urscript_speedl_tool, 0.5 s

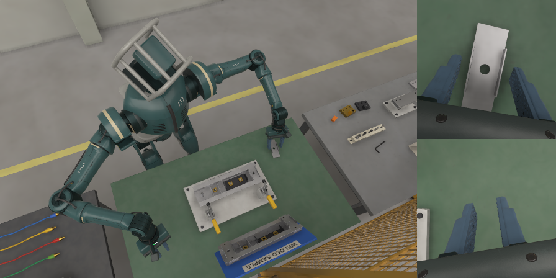R -143 1051 48, 26 91 -34, -79 -1 -62, 25. L 408 1212 585, 8 91 -41, -98 1 -17, 58. Base. Camera 2067, 3 89 46, 100 -3 0

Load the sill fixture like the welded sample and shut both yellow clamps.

speedl(in_tool([0.000, 0.000, 0.000, 0.00, 0.00, 0.00]), a=5) # right
rq_move(197) # right
speedl(in_tool([-0.007, 0.001, 0.031, 0.00, 0.00, 0.00]), a=5) # left
rq_move(120) # left
set_base([0.000, 0.000, 0.000])
